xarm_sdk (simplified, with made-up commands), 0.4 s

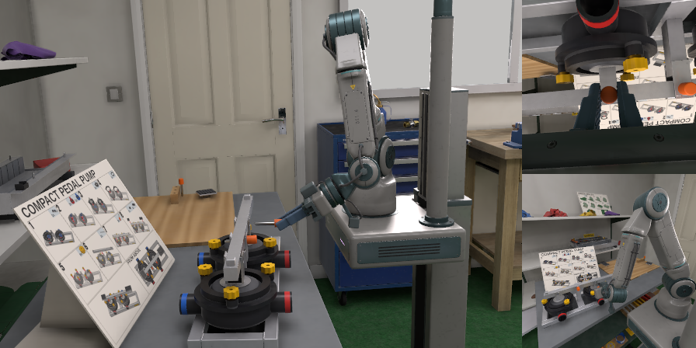R 347 280 1002, 86 -9 -50, 12 99 1, 17. Base. Camera 465 1494 1399, -6 -97 -22, -100 7 -4
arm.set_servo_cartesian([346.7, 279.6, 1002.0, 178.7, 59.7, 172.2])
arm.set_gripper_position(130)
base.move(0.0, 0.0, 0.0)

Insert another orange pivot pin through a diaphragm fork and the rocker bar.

arm.set_servo_cartesian([356.1, 276.3, 1000.5, 179.6, 60.7, 173.5])
arm.set_gripper_position(0)
base.move(0.2, 0.0, 0.0)
